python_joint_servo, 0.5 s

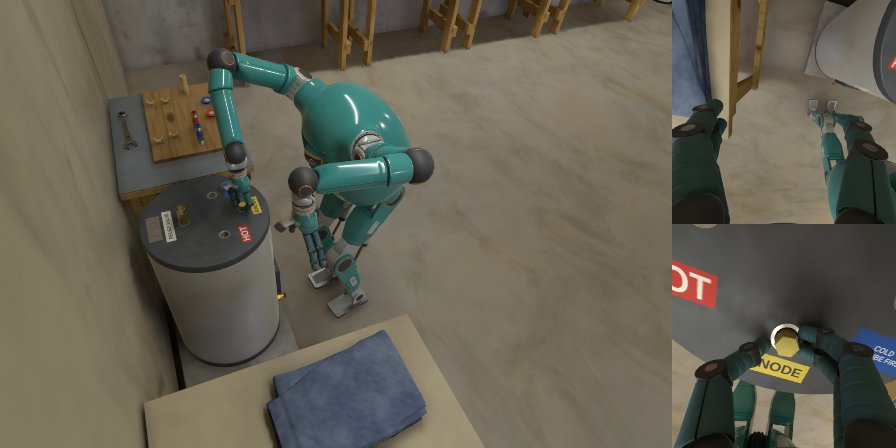R joints 149 35 -126 107 119 -45 155, 439 -14 817, 1 0 -100, 23 -97 0, 29, tips 0 -23 145, 12 24 147, -12 22 146. L joints 29 126 5 99 -55 90 -71, 424 428 1029, 0 0 -100, 0 -100 0, 126, tips 0 75 145, 12 -74 147, -12 -74 147. Torso joints 378. Base. Camera 813 1166 2001, -38 -57 -73, -85 52 3
right.servo_j([2.593, 0.610, -2.191, 1.876, 2.077, -0.784, 2.713])
right.gripper.move(0.029)
right.move_thumb(0.000, -0.023, 0.145)
right.move_index(0.012, 0.024, 0.147)
right.move_middle(-0.012, 0.022, 0.146)
left.servo_j([0.502, 2.207, 0.094, 1.726, -0.960, 1.571, -1.248])
left.gripper.move(0.126)
left.move_thumb(0.000, 0.075, 0.145)
left.move_index(0.012, -0.074, 0.147)
left.move_middle(-0.012, -0.074, 0.147)
torso.move(0.378)
base.move(0.000, 0.000, 0.000)

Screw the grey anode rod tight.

right.servo_j([2.563, 0.635, -2.149, 1.881, 2.033, -0.819, 2.442])
right.gripper.move(0.034)
right.move_thumb(0.000, -0.025, 0.145)
right.move_index(0.012, 0.025, 0.147)
right.move_middle(-0.012, 0.026, 0.146)
left.servo_j([0.503, 2.208, 0.094, 1.725, -0.959, 1.572, -1.248])
